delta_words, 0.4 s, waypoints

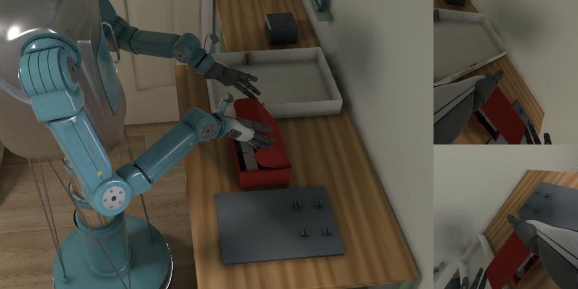R 105 1004 1057, 30 21 93, 66 66 -36, 30, tips 56 104 75, 27 143 97, 5 154 102. L 95 1005 1130, 56 21 -80, -53 -66 -54, 29, tips 55 -104 74, 27 -143 97, 4 -153 102. Base. Camera 2049, 1 73 68, 100 -1 0

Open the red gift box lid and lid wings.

R right 7 up 7 away 5 tipaway 2 tipright 5 close 15t500500500i500500501m500492508 L right 8 up 7 near 3 tipnear 1 cw 1 tipright 6 close 14t500500501i500500500m500509509 B500500500
